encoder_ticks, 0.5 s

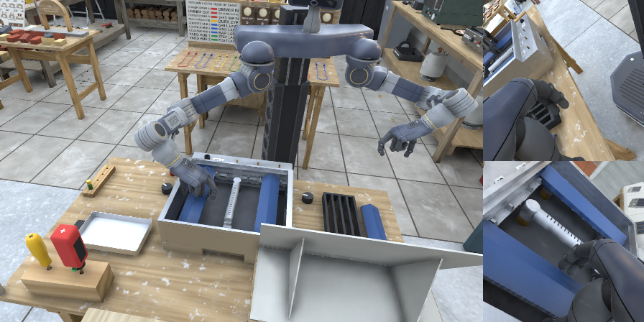R joints 78 69 -62 65 98 -101 -83, 428 -463 102, 2 1 -100, 35 94 2, 66, tips 15 6 124, 24 87 126, 7 87 125, -10 41 61, -21 39 56. L joints 59 77 -68 92 115 -102 -71, 400 219 172, 0 0 -100, 34 94 0, 66, tips 15 -6 125, 24 -87 126, 6 -87 125, -10 -40 66, -21 -39 60. Torso joints 518. Base. Camera 1122 -487 761, -77 18 -61, 19 98 4
2934,2839,1338,2790,3161,898,1103,66,15,6,124,24,87,126,7,87,125,-10,41,61,-21,39,56,2718,2929,1269,3093,3354,886,1245,66,15,-6,125,24,-87,126,6,-87,125,-10,-40,66,-21,-39,60,518,0,0,2048

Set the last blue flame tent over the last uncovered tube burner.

2921,2906,1382,2789,3204,847,1157,67,15,5,124,24,88,126,7,88,125,-10,41,65,-22,39,59,2718,2929,1270,3093,3355,886,1245,66,15,-6,125,24,-87,125,6,-87,125,-10,-40,66,-21,-39,59,518,0,0,2048
